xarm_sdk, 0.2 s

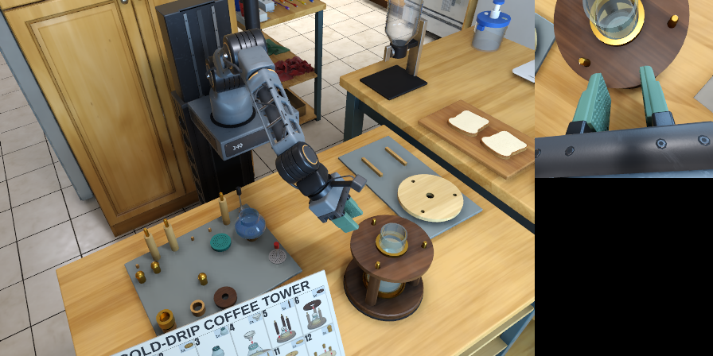R 723 -17 1092, 52 42 -74, 63 -77 0, 33. Base. Camera 1201 -455 1837, -65 32 -69, 50 86 -7
arm.set_servo_cartesian([723.4, -16.7, 1092.3, -179.9, -42.0, 39.3])
arm.set_gripper_position(299)
base.move(0.0, 0.0, 0.0)

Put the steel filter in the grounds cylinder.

arm.set_servo_cartesian([686.9, -46.4, 1065.1, -179.6, -42.6, 49.6])
